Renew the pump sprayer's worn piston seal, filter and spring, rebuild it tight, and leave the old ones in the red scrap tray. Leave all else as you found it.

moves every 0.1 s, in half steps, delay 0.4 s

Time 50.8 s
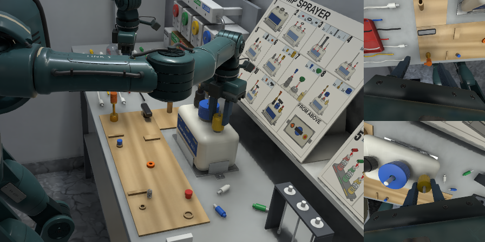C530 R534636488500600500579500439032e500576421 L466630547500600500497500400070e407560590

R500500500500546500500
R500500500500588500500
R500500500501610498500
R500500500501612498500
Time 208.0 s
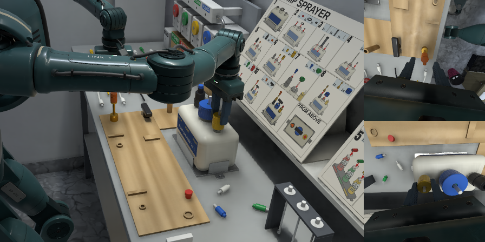C530 R534636488500600501459500591032e500577421 L456643540500600500403500477046e404574592

R498502499498616499500
R497502501498616499500
R497502501498618499500
R497500501500618500500
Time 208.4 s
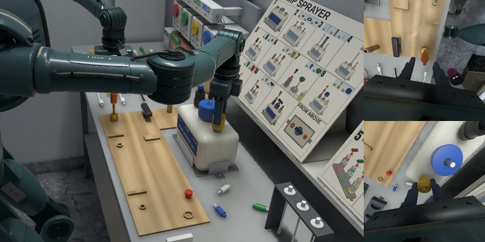C530 R534636488500600501543499590032e500577421 L456643540500600500403500477046e404574592

R497500501500610500500
R497500501500568500500
R497500501500526500512
hold
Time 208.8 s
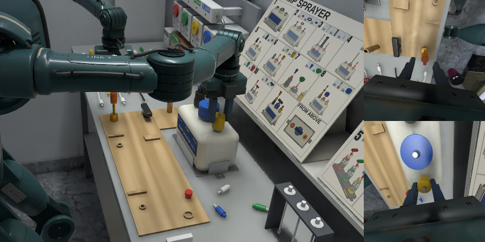C530 R534636488500600500597500525032e500576421 L456643540500600500403500477046e404575592

hold
hold
R503500499500492500500
R503500499500452500500
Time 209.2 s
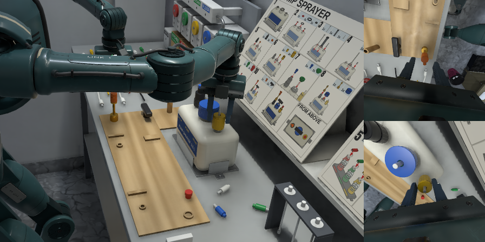C530 R534636488500600500599500484042e500576421 L456643540500600500403500477046e404575592

R500500500499410502500
R500500500499390502500
R500500500500388500500
R500500500500388500500
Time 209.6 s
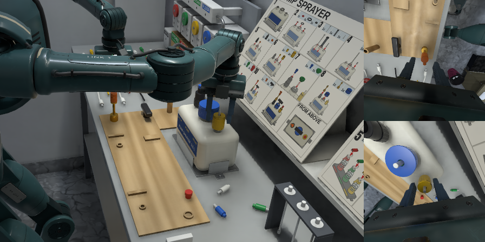C530 R534636488500600500599500490044e500576421 L456643540500600500403500477046e404575592

R500500500500386500500
R499500502499386502500
R500500500499386502500
R500500500501386503500
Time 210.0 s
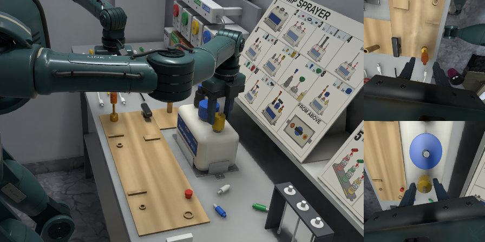C530 R534636488500600500577500564044e500576421 L456643540500600500403500477046e404575592

R500500500502388501500
R500500500502388501500
R500500500500386500500
R500500500500386500500
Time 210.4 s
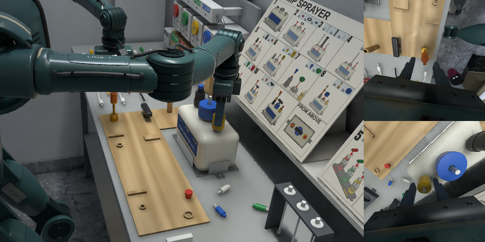C530 R534636488500600499513501599044e500576422 L456643540500600500403500477046e404575592

R500500500500386500500
R500500500499386502500
R500500500499388502500
R500500500500388500500
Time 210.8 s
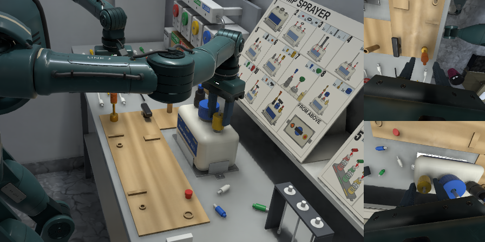C530 R534636488500600500428500569044e500577421 L456643540500600500403500477046e404575592

R500500500500386500500
R500500500499386502500
R500500500499386502500
R500500500501386503500
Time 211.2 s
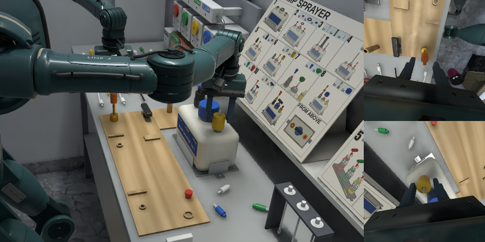C530 R534636488500600500400500492044e500577421 L456643540500600500403500477046e404575592

R500500500502394501479
R500500500500434500500
hold
hold
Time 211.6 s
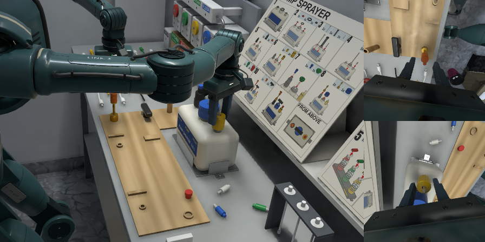C530 R534636488500600500440500420044e500577421 L456643540500600500403500477046e404575592

R500500500500500500500
hold
R500500500500508500500
R500500500500546500500
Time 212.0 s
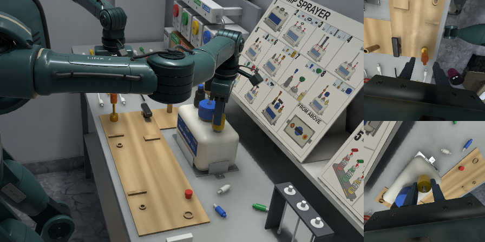C530 R534636488500600500476500403032e500577421 L456643540500600500403500477046e404575592

R500500500500588500500
R501500498500610500500
R501500498500614500500
R501500498499614497500 L500500500
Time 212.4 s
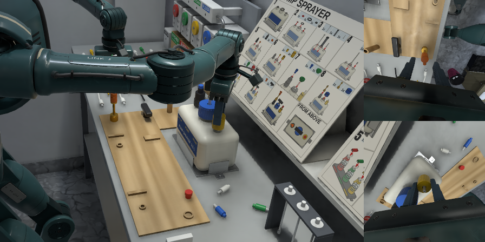C530 R534636488500600500470500405032e500577421 L456643540500600500403500477046e404575592

R501500498499614497500
R499500497498614499500e499494502
R499500497500614500500
R499500497501614498500
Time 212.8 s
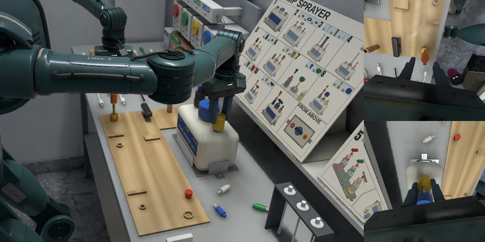C530 R534636488500600501411500455032e500577421 L456643540500600500403500477046e404575592

R499500497499614497500
R497500497498612499500
R496500499498612499500
R496500499498614499500
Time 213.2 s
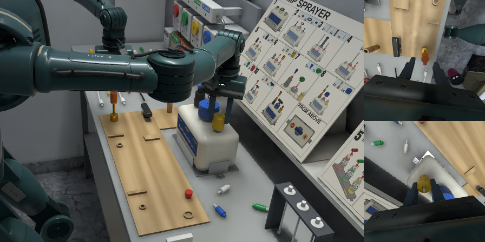C530 R534636488500600501407500537032e500576421 L456643540500600500403500477046e404574592

R496500499498614499500
R496500499498614499500
R496500499498614499500
R496500501498612499500e501494504
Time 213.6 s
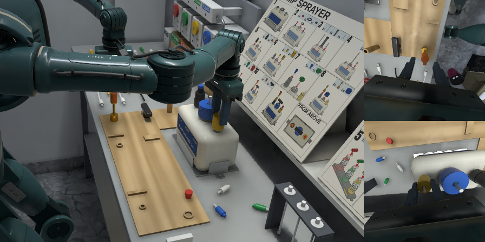C530 R534636488500600500465500594032e500577421 L456643540500600500403500477046e404574592

R496500501500612500500
R496500501500612500500
R497500501500614500500
R497500501500614500500
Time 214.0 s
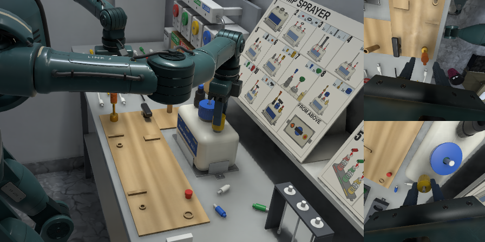C530 R534636488500600500547500588031e500577421 L456643540500600500403500477046e404574592

R497500501500606500500
R497500501500566500500
R497500501500524500500
hold
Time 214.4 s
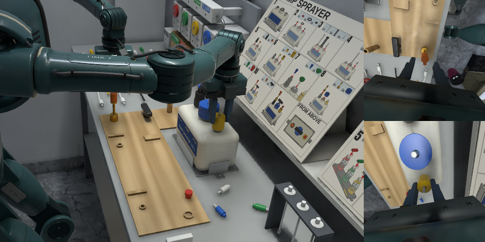C530 R534636488500600500597500524031e500577421 L456643540500600500403500477046e404574592

hold
hold
R499500502500500500512
hold
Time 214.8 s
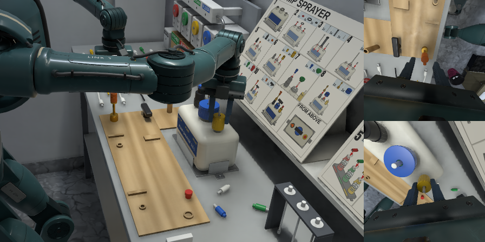C530 R534636488500600500599500484031e500577421 L456643540500600500403500477046e404574592

hold
R500500500
R500500500500490500500
R500500500500452500500
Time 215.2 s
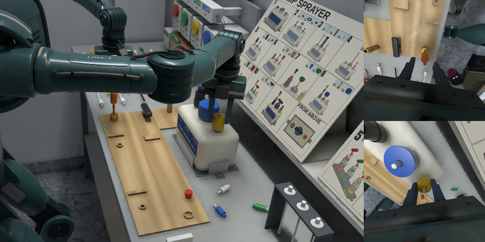C530 R534636488499600500599501484037e500577421 L456643540500600500403500477046e404575592

R500500500500412500500
R500500500500392500500
R501500498500386500500
R501500498500386500500
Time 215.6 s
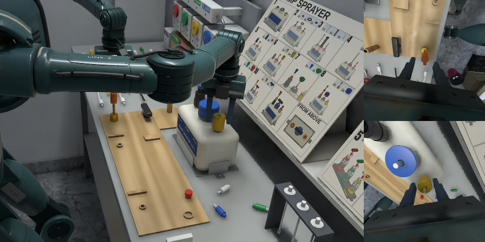C530 R534636488500600500600500491043e500577421 L456643540500600500403500477046e404575592

R500500500499388502500
R500500500499388502500
R500500500500386500500
R500500500500386500500
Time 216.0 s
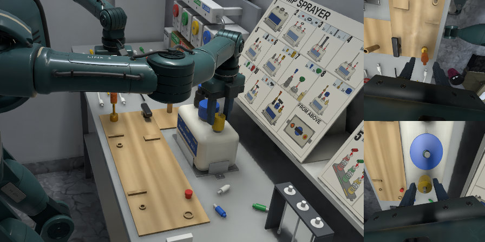C530 R534636488500600500576500565043e500577421 L456643540500600500403500477046e404575592

R502500501500386500500
R502500501501386503500
R500500500501386503500
R498500499500388500500
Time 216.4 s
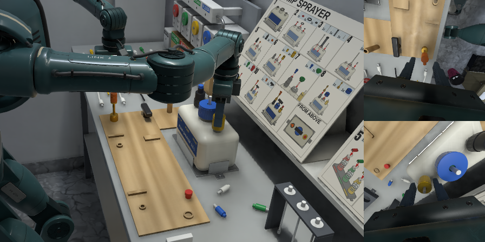C530 R534636488500600500503500600043e500577421 L456643540500600500403500477046e404575592

R500500500500388500500
R500500500500386500500
R500500500499386502500
R500500500499386502500
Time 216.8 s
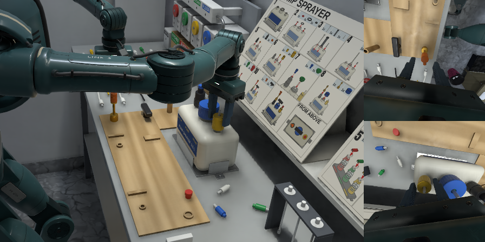C530 R534636488500600500427500569043e500577421 L456643540500600500403500477046e404575592

R500500500500388500500
R500500500502388501500
R500500500499386502500
R500500500499386502500
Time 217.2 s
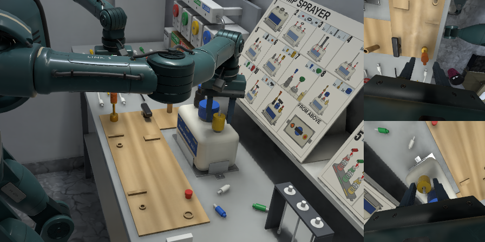C530 R534636488500600500400500492043e500577421 L456643540500600500403500477046e404575592

R500500500500394500479
R500498500500434500500
R500500500500476500500
R500500500
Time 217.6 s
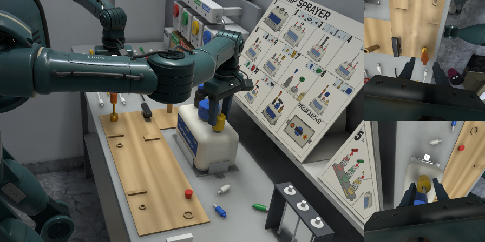C530 R534636488500600500431500427043e500577421 L456643540500600500403500477046e404574592

R500500500500508500500
R500500500500548500500
R500500500500588500500
R500500500500608500500
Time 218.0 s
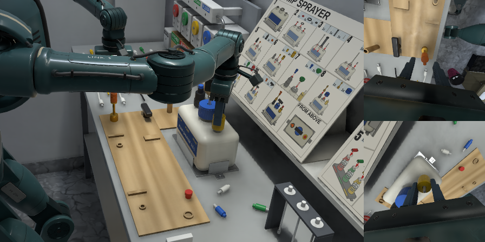C530 R534636488500600500476500403031e500577421 L456643540500600500403500477046e404575592

R500500500500614500500
R500500500500614500500
R498500499501614498500
R498500499499614497500
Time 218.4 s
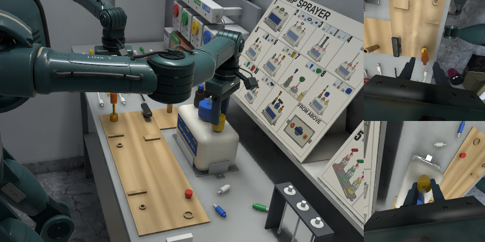C530 R534636488500600500437500422031e500577421 L456643540500600500403500477046e404575592

R498500499498614499500e499494502
R498500499499612497500
R498500499499612497500
R498500499499614497500
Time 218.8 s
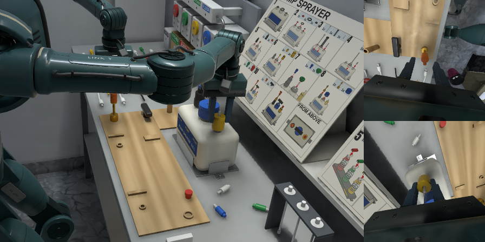C530 R534636488500600500400500495031e500577421 L456643540500600500403500477046e404575592

R498500499498614499500
R496500499498612499500
R496500499498612499500
R496500499498614499500
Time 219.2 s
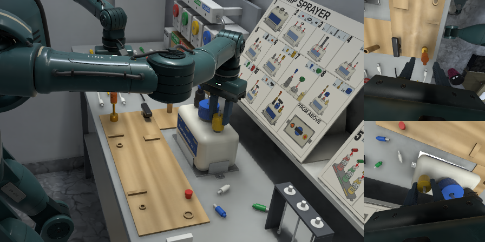C530 R534636488500600501430499571031e500577421 L456643540500600500403500477046e404574592

R496500499498614499500
R496500501498614499500
R496500501498614499500
R497500501497612501500
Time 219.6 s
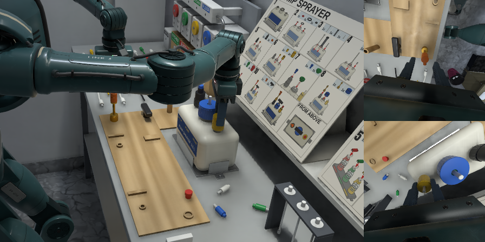C530 R534636488500600501506499600031e500577421 L456643540500600500403500477046e404574592

R497500501497612501500
R497500501498614499500e499492502
R497500501498606499500
R497500501500566500500
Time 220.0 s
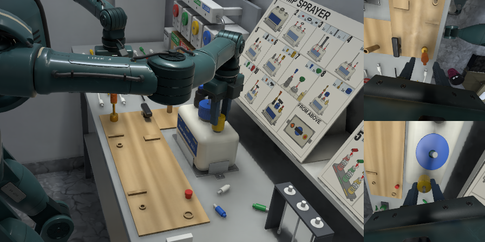C530 R534636488500600501579499562031e500577421 L456643540500600500403500477046e404574592

R497500501500524500513
hold
hold
R502500501500500500500
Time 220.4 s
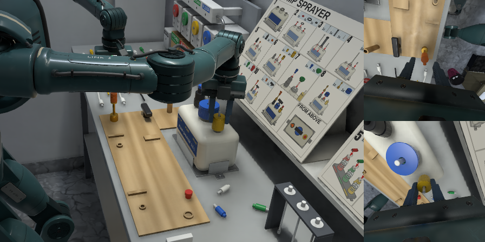C530 R534636488500600500599500489031e500577421 L456643540500600500403500477046e404575592

R502500501500492500500
R500498500500454500500
R500498500500412500500
R501500498499390502500
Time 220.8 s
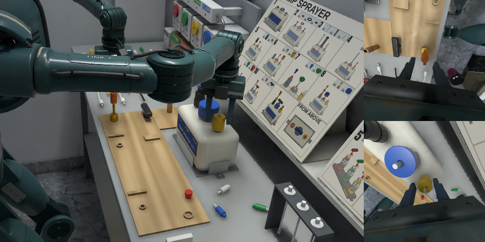C530 R534636488500600500599500484044e500577421 L456643540500600500403500477046e404575592

R501500498499386502500
R500500500500386500500
R500500500500388500500
R500500500500388500500
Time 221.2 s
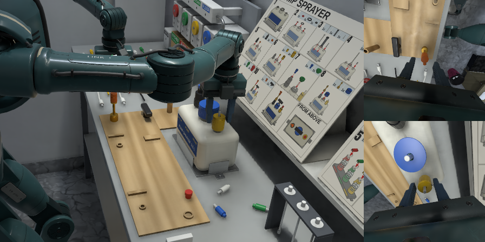C530 R534636488500600500596500527044e500577421 L456643540500600500403500477046e404575592

R500500500499386502500
R500500500499386502500
R500500500502386501500
R500500500502386501500
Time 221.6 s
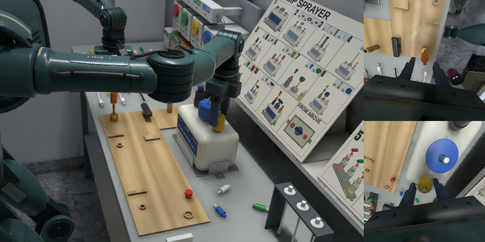C530 R534636488500600500544500590044e500577421 L456643540500600500403500477046e404575592

R500500500500388500500
R500500500500388500500
R500500500499386502500
R502500501499386502500
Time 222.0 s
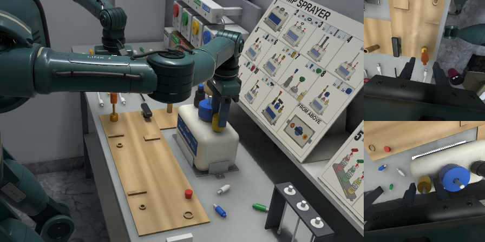C530 R534636488500600500462500592044e500577421 L456643540500600500403500477046e404575592

R499500502500386500500
R500500500500388500500
R501500498499388502500
R500500500499386502500
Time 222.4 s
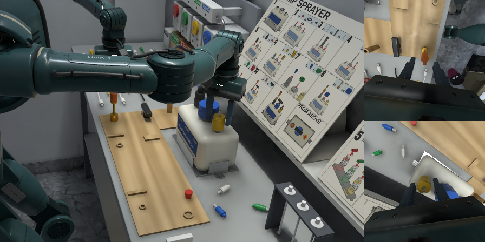C530 R534636488500600500410500543044e500577421 L456643540500600500403500477046e404575592

R499500502501386503500
R500500500502386501500
R500500500500394500479
R500500500500434500500
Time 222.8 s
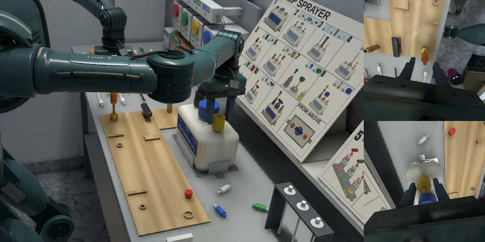C530 R534636488500600500412500452044e500577421 L456643540500600500403500477046e404575592

R500500500500476500500
hold
hold
hold
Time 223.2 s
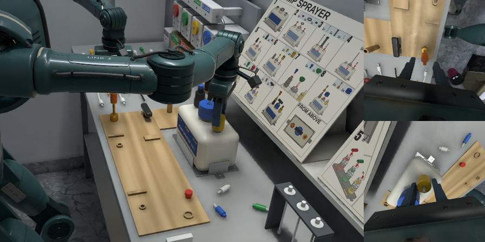C530 R534636488500600500472500404034e500577421 L456643540500600500403500477046e404575592

R500500500500548500500
R500500500500596500500
R500500500500614500500
R501500498500616500500
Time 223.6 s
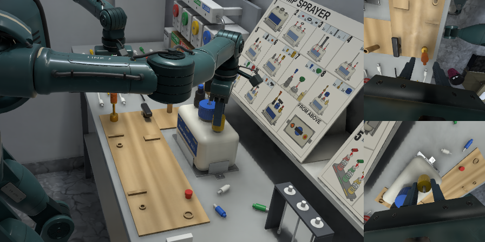C530 R534636488500600500476500403032e500577421 L456643540500600500403500477046e404575592

R501500498498616499500
R501500498499616497500
R499500497499616497500
R499500497501616498500
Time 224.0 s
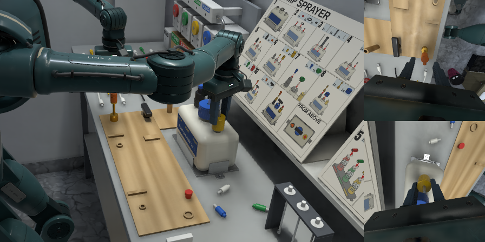C530 R534636488500600501421500438032e500577421 L456643540500600500403500477046e404575592

R499500497499616497500e500496500
R499500497498616499500
R497500497498616499500
R496500499498616499500
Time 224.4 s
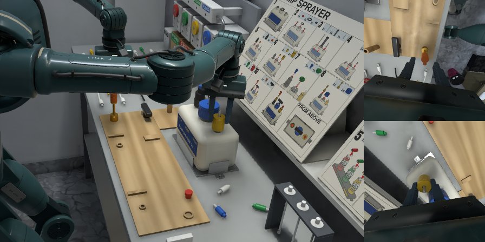C530 R534636488500600500402500519032e500577421 L456643540500600500403500477046e404575592

R496500499498616499500
R496500499498616499500
R496500499498616499500
R496500499498610499500e501492503
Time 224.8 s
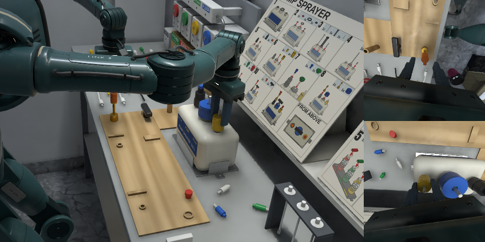C530 R534636488500600501451499587032e500577421 L456643540500600500403500477046e404574592

R496500501498584499500
R496500501497556501500
R496500501499542502500
R496500501500540500500
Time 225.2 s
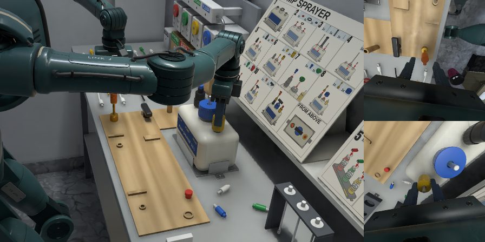C530 R534637488500600501534499594032e500578421 L456643540500600500403500477046e404574592

R496500501499540502500
R497500501499538502500
R497500503500528500500
R497500503500520500500
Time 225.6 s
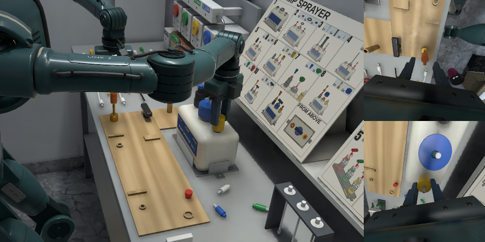C530 R534637488500600500570500572032e500577421 L456643540500600500403500477046e404575592

R500500500500494500500
hold
hold
hold
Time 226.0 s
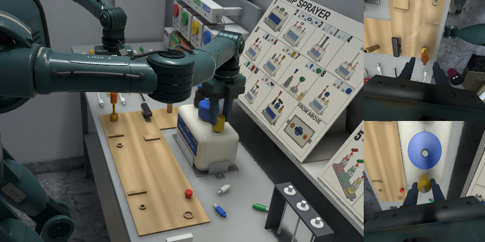C530 R534637488500600500585500553032e500577421 L456643540500600500403500477046e404575592

hold
R500500500500524500500 L498532499
R500500500500544500500 L498564499
R500500500500536500500 L497586501
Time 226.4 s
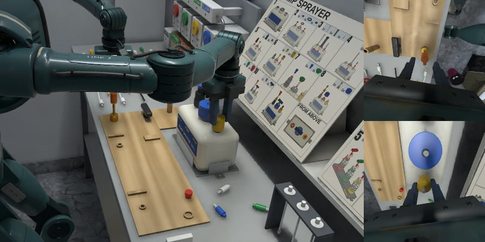C530 R534637488500600500583500556032e500577421 L456643540500600500403500477046e404575592

R500500500500516500512 L499592502
L500584500
L500568500500500500469e513524492
L500538500
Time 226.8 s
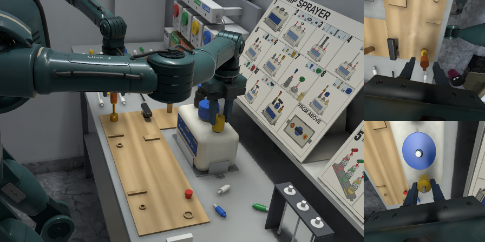C530 R534637488500600500592500540032e500577421 L456652540500600500403500477046e405578592

L500512500
hold
hold
hold
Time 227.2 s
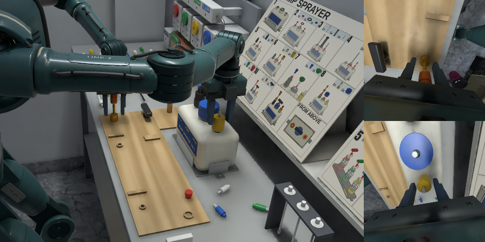C530 R534637488500600500593500537044e500577421 L456668540499600500403499477042e408585590

L500496500
L503472499
R500494500 L510442497
R500466500 L533418491500498500500
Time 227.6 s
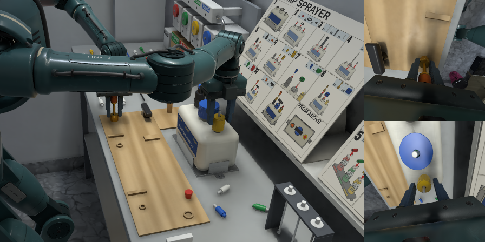C530 R534637488500600500593500536044e500577421 L456669540499600500403499477024e408585590

R499440496500500500496 L559406485500496500500
R489438477 L576404478500494500500e559456479
R477458451 L585408476500492500500
R463502425 L593412472500492500500
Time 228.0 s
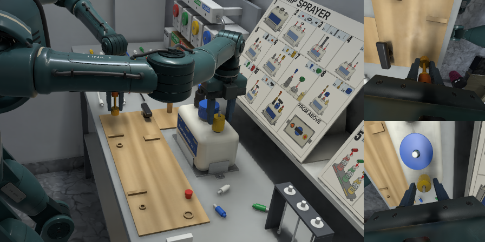C530 R534636488500600500593500536044e500576421 L457661540500600500403500477024e407583591

R453544406 L597418471500494500500
R451574401 L599426472501494498500
R455588407 L604428472501492498500
R457598419 L606432470500492500500
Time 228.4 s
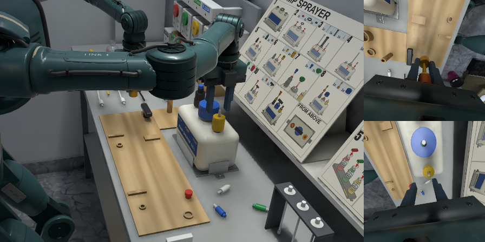C530 R532625483501600500593500536040e501571414 L472643536500600500404500473024e418575587

R462600429 L608440471500492500500
R473588450e483528460 L608454471501492498500e568476412
R485568471 L603472473501492498500e562484405
R495536490 L574504482501494496500
